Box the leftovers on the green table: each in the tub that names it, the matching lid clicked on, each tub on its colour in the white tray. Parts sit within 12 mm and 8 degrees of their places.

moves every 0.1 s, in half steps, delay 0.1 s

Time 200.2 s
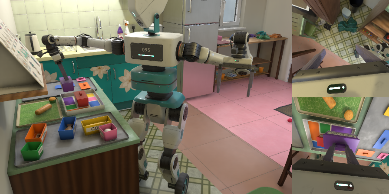C522 R367628639524596510459500591041e392577693 L604616529489597476410500543128e639600595

hold
hold
hold
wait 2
R502514497
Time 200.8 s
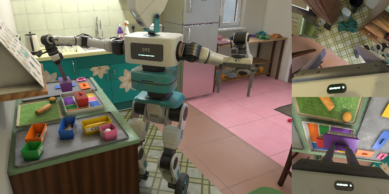C522 R365628639523597510460500592041e392577693 L604616529489597476410500543128e639600595

R504528495501500498500
R504540498
R502548497
R501554498
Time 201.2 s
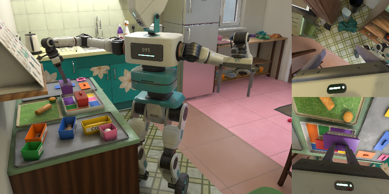C522 R366634639524596511460500592041e392577693 L604616529489597476410500543128e639600595

R500556500
R499554502
R499548502
R500536500
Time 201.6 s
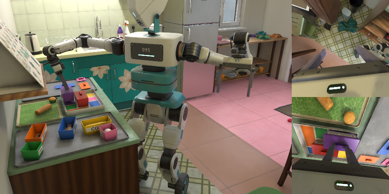C522 R366646639524596511460500592041e392576693 L604616529489597476410500543128e639600595

R500522500
R500510500
hold
hold
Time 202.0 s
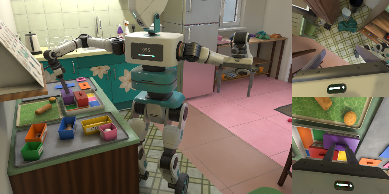C522 R366651639524597511460500592041e392576693 L604616529489596476410500543128e639600595

R500506500500500500512
hold
hold
hold
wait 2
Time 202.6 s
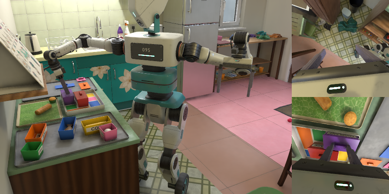C522 R366652639524597511460500592053e392576693 L604616529489597476410500543128e639600595

R500500500
R500486500
R495468504499500502500
R470460520497500508500e509508517
R438464541495502514500
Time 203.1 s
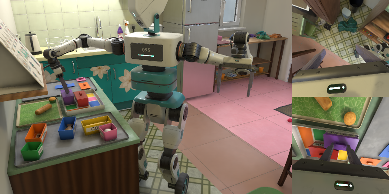C522 R366649639523597510460500592053e392576694 L604616529489597476410500543128e639600595

R418482558492502517500
R405498571493502519503
R401506575492502524500
R400508577492502524500e520504523
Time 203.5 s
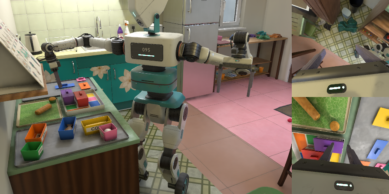C522 R349644651512599505461500592053e396577699 L604616529489596476410500543128e639600595

R402508578492502524500e515508517
R401508575492502524500e510506510
R400508577492502524500e502508504
R401508575492502524500
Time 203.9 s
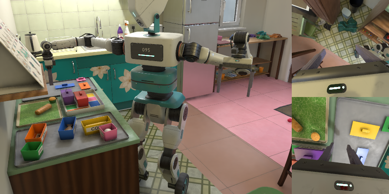C522 R328646667495600498463500593056e399577702 L604616529489597476410500543128e639600595

R407506572492502524500
R416504564493502522500
R437504545496502515500
R462502526
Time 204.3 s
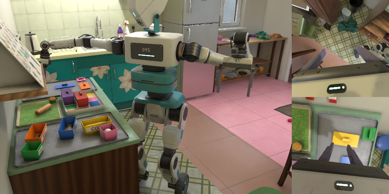C522 R308647683479597491464501593056e396579699 L604616529489596476410500543128e639600595

R480500510499500504500
hold
hold
hold
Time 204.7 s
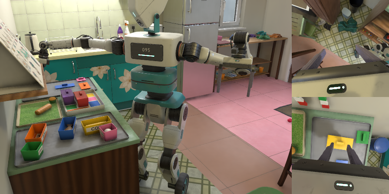C522 R303647687476597490464501593056e394579696 L604616529489596476410500543128e639600595

hold
hold
hold
R496514499
R492528497
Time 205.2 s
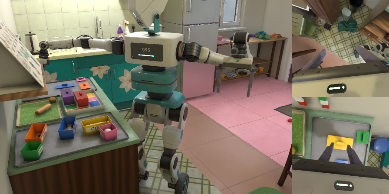C522 R303647687476597491464500593056e394579697 L604616529489597476410500543128e639600595

R489536494
R491540495
R492544494
R495546496
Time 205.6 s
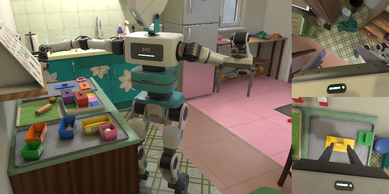C522 R301655686476597490464500593056e392580693 L604616529489597476410500543128e639600595

R497540498
R499528502
R500514500
hold
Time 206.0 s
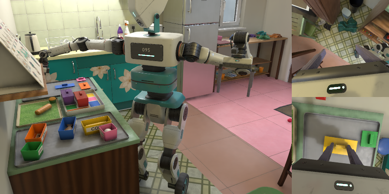C522 R300663686476597491464500593056e390581690 L604616529489597476410500543128e639600595

hold
R500498500500500500460
R500500500500500500460
R500500500500500500460
hold
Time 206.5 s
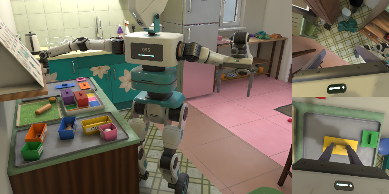C522 R300664686476597490464500593054e390581690 L604616529489597476410500543128e639600595

R500500500500500500460
R502500501500500500490
R500500500500500500490
R499500502501502498490
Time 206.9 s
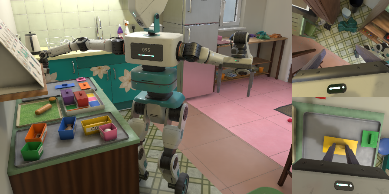C522 R300664686476597490464500593041e390581690 L604616529489597476410500543128e639600595

R500500500
R500500500500500500500
hold
hold
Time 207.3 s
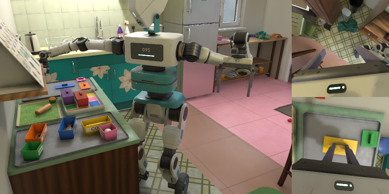C522 R300664686476597491465500594041e389581689 L604616529489597476410500543128e639600595

hold
R500484500
R502462497
R513436487500496500500e521498531
R525418474500490500500
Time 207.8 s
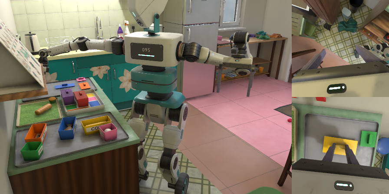C522 R300660685476597491465500594041e390581691 L604616529489597476410500543128e639600595

R548424451500480500500
R571442428500468500500
R584462414500464500500e541500545
R588478409500466497500e534504534
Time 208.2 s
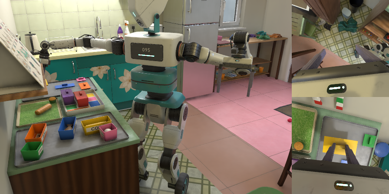C522 R310644675476596488451499587041e399579702 L604616529489597476410500543128e639600595

R591488406498468496500e526500525
R595494407498468496500e523498520
R595496407498468499500e517504513
R594498408498468499500
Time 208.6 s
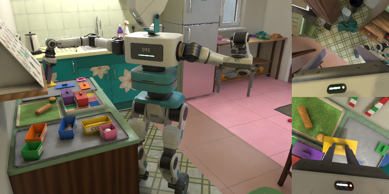C522 R329640656480597483432499573041e405579708 L604616529489597476410500543128e639600595

R595500407498468496500
R595502407498466496500e492498494
R592502404498466496500e482504484
R590504403500466497500e474504478
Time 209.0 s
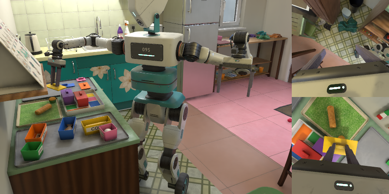C522 R349639636485596479417499555041e406579709 L604616529489597476410500543128e639600595

R589504404500466497500e466500469
R586506405500466497500e459498461
R583506402498466499500e452498448
R580506400498466499500
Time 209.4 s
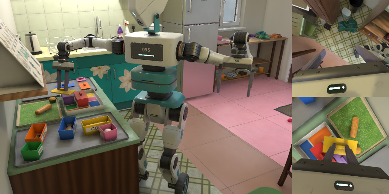C522 R368640615491597476405499532041e399579702 L604616529489597476410500543128e639600595

R578504399498466499500
R575506399498466499500
R575506399500466500500
R574506398500468500500
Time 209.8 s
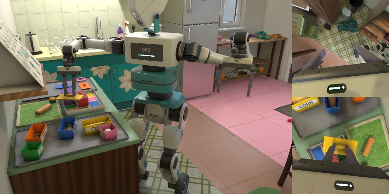C522 R385642593498597474400500507041e387578686 L604616529489597476410500543128e639600595

R572506397498468499500
R572506397498466499500e472498382
R571506398498466499500e483496378
R571506398497466500500e494500380
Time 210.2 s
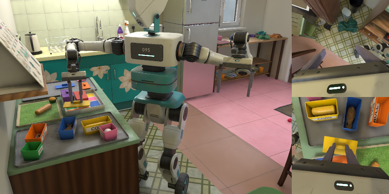C522 R401643571505597475402500482041e379579660 L604616529489596476410500543128e639600595

R567506403497472500500e504502387
R559504414498478499500e512500396
R542504439498486499500
R525502464
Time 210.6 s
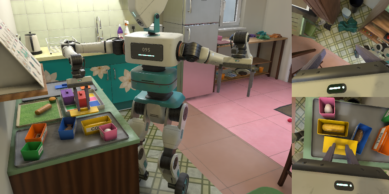C522 R416644550510597477408500461041e379579635 L604616529489597476410500543128e639600595

R512500484499498502500
hold
hold
hold
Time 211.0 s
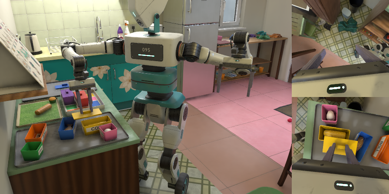C522 R419645545510597477409500458041e381579629 L604616529489597476410500543128e639600595

hold
hold
hold
R512502491
R528506484
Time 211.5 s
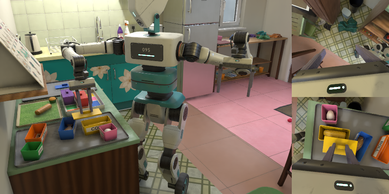C522 R419645545510597477409500458041e381579629 L604616529489596476410500543128e639600595

R545508474
R554510469498498499500
R546512473
R532514482
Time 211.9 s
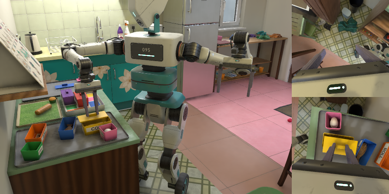C522 R429647539511597477410500457041e383580621 L604616529489597476410500543128e639600595

R515516491
R505518496
R500522500
R500524500
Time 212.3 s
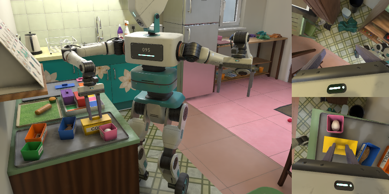C522 R432650537511597476410500457041e385581617 L604616529489597476410500543128e639600595

R500528500
R499540502
R499540502
R499540502503500500500
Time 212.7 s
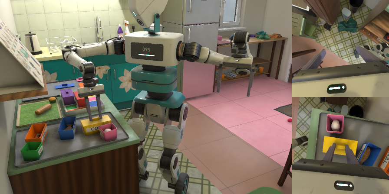C522 R432651537511596475410500457041e385583617 L604616530489596476410500543128e639600595

hold
hold
R500524503
R499504504
R496470515503498500500
